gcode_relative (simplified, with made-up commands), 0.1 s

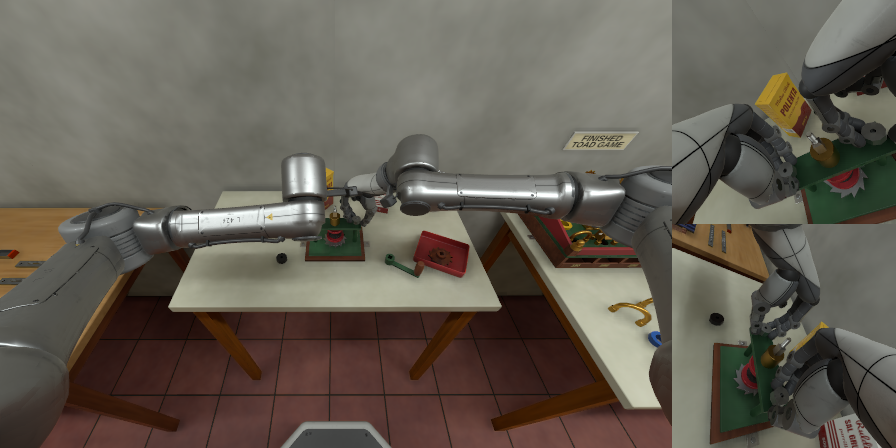R 612 -52 868, 0 1 -100, 59 80 1, 19, tips 15 29 134, 26 63 136, 7 66 135, -11 43 71. L 610 56 868, 0 0 -100, -99 -17 0, 13, tips 16 -35 134, 26 -63 135, 7 -64 135, -11 -44 69. Base. Head 0 46. Camera 137 0 1341, 69 0 -72, 0 -100 0

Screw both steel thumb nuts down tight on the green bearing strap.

T1 G91 G1 X0.0 Y0.0 Z0.0 A0.0 B0.0 C-5.1 S0.0
T1 M100 (thumb) 2.0 13.0 -4.0
T1 M100 (index) -0.9 -6.5 -1.9
T1 M100 (middle) -0.6 -6.8 -2.8
T1 M100 (ring) 0.0 0.0 -2.1
T2 G91 G1 X0.5 Y0.1 Z-0.2 A0.0 B0.0 C-5.2 S0.0
T2 M100 (thumb) 0.1 -2.5 -2.2
T2 M100 (index) 0.6 1.5 -1.2
T2 M100 (middle) 0.0 2.1 -1.0
